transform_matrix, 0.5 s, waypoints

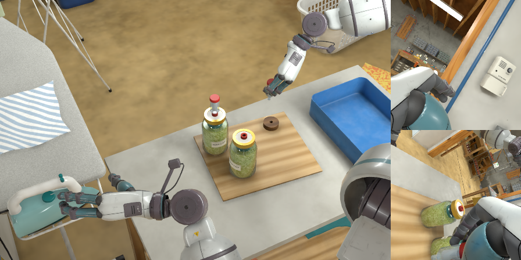R 612 -286 250, 48 15 -86, -31 95 0, 24, tips 21 35 153, 30 79 155, 5 80 154. L 627 502 473, 95 0 -31, -10 -95 -31, 119, tips 21 14 152, 30 -130 154, 6 -130 154. Base. Camera -82 897 1481, 46 -51 -73, -77 -64 -4
right matrix: -0.823 -0.306 0.479 0.612 -0.266 0.952 0.150 -0.286 -0.502 -0.004 -0.865 0.250; gripper: 0.024; thumb: 0.021 0.035 0.153; index: 0.030 0.079 0.155; middle: 0.005 0.080 0.154
left matrix: 0.297 -0.101 0.949 0.627 -0.322 -0.947 0.000 0.502 0.899 -0.305 -0.314 0.473; gripper: 0.119; thumb: 0.021 0.014 0.152; index: 0.030 -0.130 0.154; middle: 0.006 -0.130 0.154
base: 0.000 0.000 0.000

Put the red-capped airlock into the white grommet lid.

right matrix: -0.823 -0.305 0.479 0.585 -0.266 0.952 0.149 -0.128 -0.502 -0.005 -0.865 0.274; gripper: 0.010; thumb: 0.022 0.049 0.150; index: 0.029 0.070 0.152; middle: 0.006 0.076 0.153
left matrix: 0.297 -0.101 0.949 0.627 -0.322 -0.947 0.000 0.502 0.899 -0.305 -0.314 0.474; thumb: 0.021 0.013 0.152
